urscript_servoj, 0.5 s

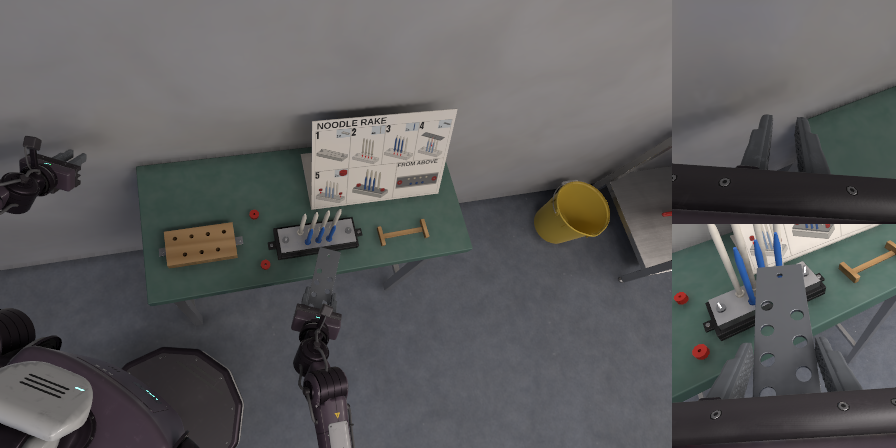R joints 23 73 -38 127 -30 -32 -93, 526 -202 154, 74 28 -61, 36 -93 0, 58. L joints 113 115 -104 132 -57 -29 -67, 447 473 240, 73 25 -64, 32 -95 0, 21. Torso joints 738. Base. Camera 254 -202 1334, 36 6 -93, 54 -83 16
servoj([0.3940, 1.2726, -0.6581, 2.2163, -0.5239, -0.5525, -1.6313]) # right
rq_move(121) # right
servoj([1.9770, 2.0101, -1.8193, 2.2973, -0.9893, -0.5108, -1.1629]) # left
rq_move(207) # left
set_torso([0.738])
set_base([0.000, 0.000, 0.0000])

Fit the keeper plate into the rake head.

servoj([0.6020, 0.9084, -0.6326, 2.1480, -1.0002, -1.0496, -1.2058]) # right
rq_move(144) # right
servoj([1.9769, 2.0119, -1.8195, 2.2974, -0.9882, -0.5101, -1.1647]) # left
